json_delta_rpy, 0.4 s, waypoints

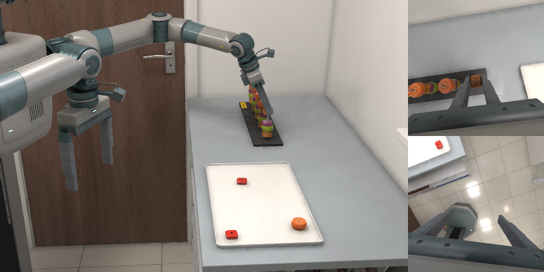R 486 -190 1075, 0 0 -100, 0 -100 0, 128. L 642 663 950, 36 19 -91, 46 -89 0, 32. Base. Camera 1161 -1058 1644, -37 83 -41, 91 41 0

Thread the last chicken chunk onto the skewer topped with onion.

{"right": {"position": {"x": -0.2, "y": -0.3, "z": 0.0}, "rotation": {"roll": 0.1, "pitch": 0.0, "yaw": 0.0}}, "left": {"position": {"x": -0.1, "y": -0.6, "z": -28.7}, "rotation": {"roll": -0.1, "pitch": 0.1, "yaw": 0.0}, "grip": 0.36}}
